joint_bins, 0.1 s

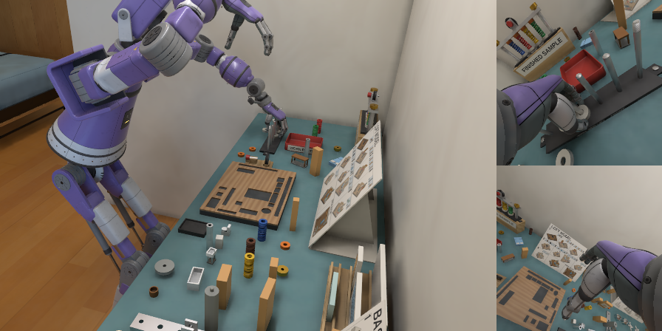R joints 140 20 -61 95 79 -115 69, 462 -26 1304, 0 0 -100, 100 0 0, 96, tips 15 -12 123, 21 106 124, 4 106 125, -13 107 122. L joints 76 84 -80 86 86 -23 2, 467 504 824, 0 0 -100, -100 2 0, 28, tips 15 -26 124, 23 -70 125, 6 -68 125, -10 -43 56. Torso joints 433. Base. Camera 759 -1151 1552, -21 86 -47, 96 27 6

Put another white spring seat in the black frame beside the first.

128 128 128 128 128 128 128 255 128 128 128 128 128 128 128 128 128 128 128 128 128 128 128 129 126 128 131 86 128 129 128 128 127 128 128 127 128 128 128 128 128 128 128 128
